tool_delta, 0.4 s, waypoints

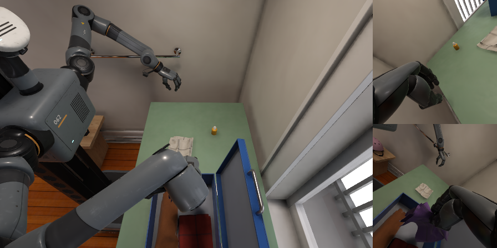R -19 560 247, 0 100 0, 3 0 100, 0, tips 16 33 123, 24 49 124, 6 51 124, -13 48 121. L -95 683 873, 13 99 3, -97 12 21, 22, tips 17 -27 123, 25 -66 125, 6 -66 125, -14 -66 121. Base. Camera 825, -2 76 65, 100 2 0

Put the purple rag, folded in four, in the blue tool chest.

R463352541503500500501t503518494i499491497m500495498r500501500 L500500500500500500501t500500500i500500500m500500500r500500500 B500500500
